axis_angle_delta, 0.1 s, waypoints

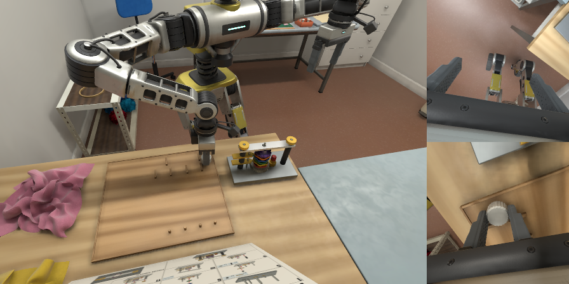R 336 -261 25, 0 0 -100, 88 -48 0, 33. L 362 178 256, 0 0 -100, 0 -100 0, 110. Base. Camera 741 -510 571, -59 40 -71, 54 84 2

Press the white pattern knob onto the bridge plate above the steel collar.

right position: 1.4 1.6 7.3; rotation: 0.73 0.06 -0.68 0.5; gripper: 0.0
left position: 0.0 0.0 0.0
base: 0.0 0.0 0.0
